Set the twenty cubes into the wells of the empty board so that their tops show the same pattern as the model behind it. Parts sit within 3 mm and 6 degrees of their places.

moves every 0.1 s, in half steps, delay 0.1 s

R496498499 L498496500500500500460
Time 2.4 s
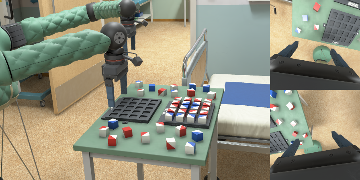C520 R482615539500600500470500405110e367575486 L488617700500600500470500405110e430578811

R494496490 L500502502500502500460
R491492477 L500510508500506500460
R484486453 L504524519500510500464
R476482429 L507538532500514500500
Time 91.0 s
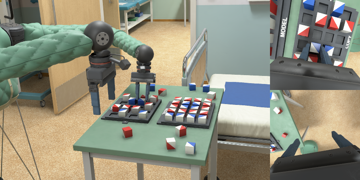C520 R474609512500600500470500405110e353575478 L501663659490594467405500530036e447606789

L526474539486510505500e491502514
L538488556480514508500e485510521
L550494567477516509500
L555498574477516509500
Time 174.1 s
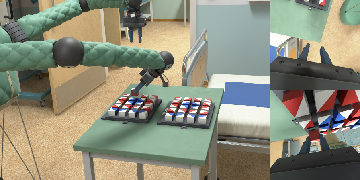C520 R493660672433571521470500404031e432585586 L496609724500600500405500530036e416564821

R498524508
R498514500
R497506497
hold
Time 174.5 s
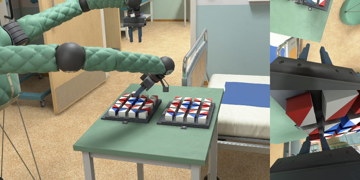C520 R493664674433571521470500405031e433588587 L496609723500600500405500530036e416564821

hold
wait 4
R497496497
hold
hold
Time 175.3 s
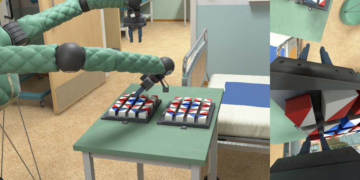C520 R493664673433571521470500404031e433588587 L496609723500600500405500530036e416564821

hold
R498498500501500502500
R497500497
R497506497
R497510497
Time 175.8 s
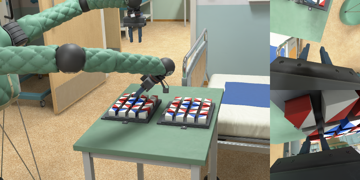C520 R493665673432570521470500405031e433589587 L496609724500600500405500530036e416564821

R496510499
R496512499
hold
hold
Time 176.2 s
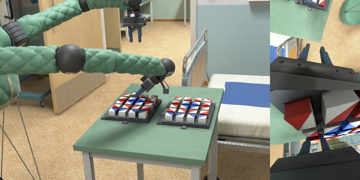C520 R493665673432570521470499404031e433590588 L496609724500600500405500530036e416564821

R496500499
R496488499
R496486499
R496486499
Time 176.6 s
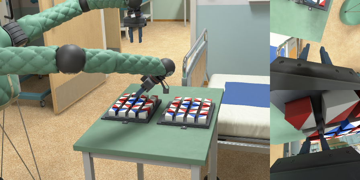C520 R493664673432570521470500405031e433589587 L497609723500600500405500530036e416564821

hold
hold
hold
hold
hold
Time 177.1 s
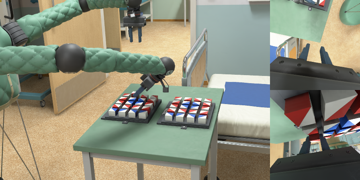C520 R493663673432570521470500405031e433589587 L496609724500600500405500530036e416564821

R496498499
R498502500500500498500
R498510500
R496514499e504522528
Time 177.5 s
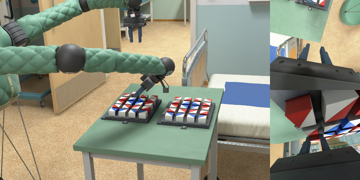C520 R493665673432571521470500404031e433590587 L496609723500600500405500530036e416564821

R496512499
R498506500
hold
R497498497
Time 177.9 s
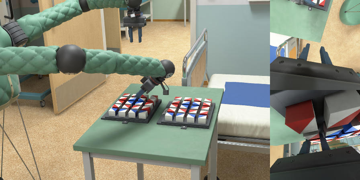C520 R493667674432571521470501404031e433590588 L496609724500600500405500530036e416564821

hold
hold
R496498499500500500510
R496498499500500500505
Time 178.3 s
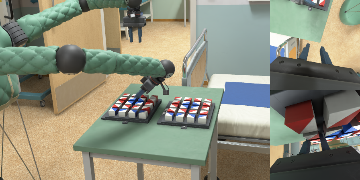C520 R493667673432571521470501405031e433590588 L496609723500600500405500530036e416564821

hold
hold
R499494498
R499484498
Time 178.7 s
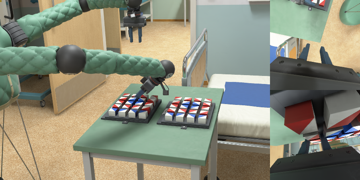C520 R493667673432571521470501405036e433590588 L496609723500600500405500530036e416564821

R496472499
R497460497499500498500
R495452495497500493514
R494442490495500486500
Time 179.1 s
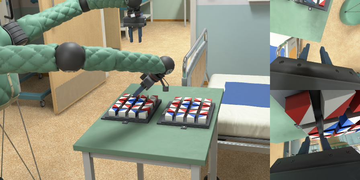C520 R493660673434572521470500405036e432585585 L496609724500600500405500530036e416564821

R493434486494500480500e491440484
R494422480492500473500e489422479
R491418477492500471500e487418478
R490418479492500471500
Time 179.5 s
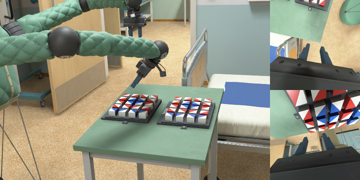C520 R492645669448584516470500404050e429566577 L496609723500600500405500530036e415564821

R492426480492500473500
R493444484492502480500
R494460490495500485500
R497480495498500491500
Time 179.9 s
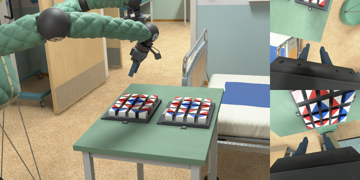C520 R491633666462592512470500405050e424552571 L496609724500600500405500530036e416564821

hold
hold
hold
hold
hold
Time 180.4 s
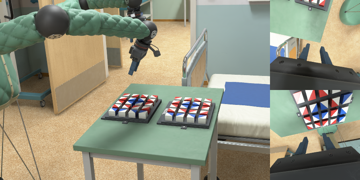C520 R491632666463592512470500405050e424551571 L496609723500600500405500530036e416564821

R497496497
hold
hold
hold
hold
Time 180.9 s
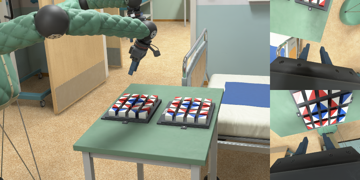C520 R491632666463592512470500405050e424551571 L496609723500600500405500530036e416564821

hold
hold
hold
hold
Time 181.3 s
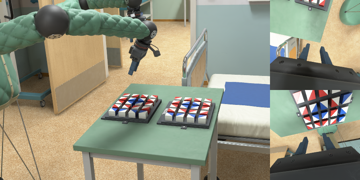C520 R491632666463592512470500405050e424551571 L496609723500600500405500530036e416564821

hold
hold
hold
hold
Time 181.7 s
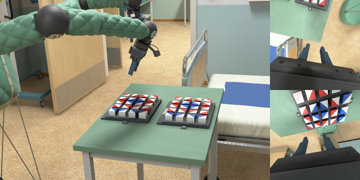C520 R491632666463592512470500405050e424551571 L496609723500600500405500530036e416564821

done
